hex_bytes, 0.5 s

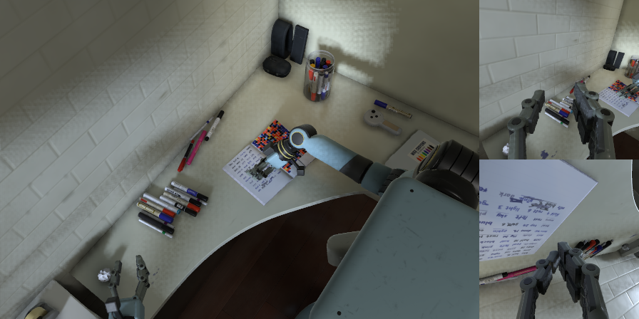R -36 1247 726, -68 72 -12, -15 -30 -94, 0. L -324 999 346, -12 11 99, 99 0 12, 40. Camera 1314, -5 85 53, 100 6 0

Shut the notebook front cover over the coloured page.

91E7689437F17E6804FFB8008008008008008009CC
